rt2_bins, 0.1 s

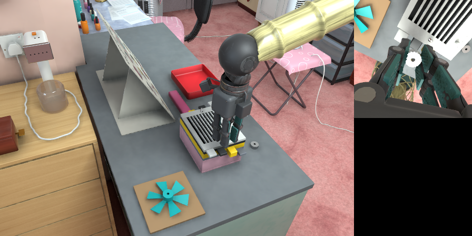R 636 -106 159, 0 0 -100, -13 -99 0, 21. Base. Camera 331 394 705, 52 -55 -65, -71 -70 2

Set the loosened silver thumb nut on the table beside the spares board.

0 124 134 126 129 129 90 255 128 128 128
